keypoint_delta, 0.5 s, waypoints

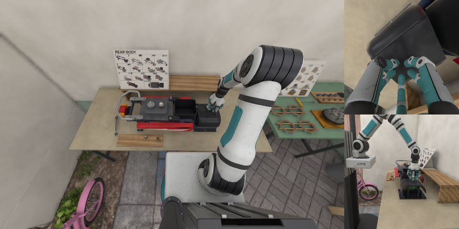R 319 729 530, 0 100 1, 1 -1 100, 29, tips 0 -23 147, 22 -7 146, 14 18 147, -13 18 147, -22 -7 147. Base. Head 0 57. Camera 906, 0 84 54, 100 0 0

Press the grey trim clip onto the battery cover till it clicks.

R410441463501501517500497508t500500500i500500500m500500500r500500501l500500500 B500500500
